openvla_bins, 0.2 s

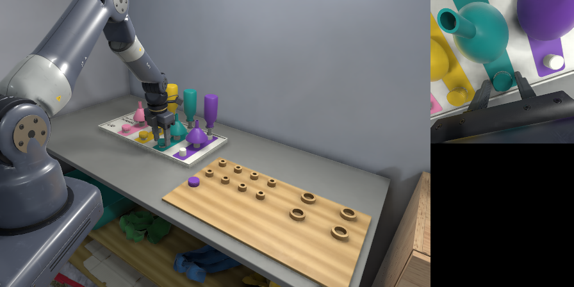R -198 -13 1110, 2 85 53, 78 32 -54, 49. Base. Camera 1326, 4 -88 -47

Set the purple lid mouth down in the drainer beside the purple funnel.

134 116 112 128 132 130 114 128 128 128
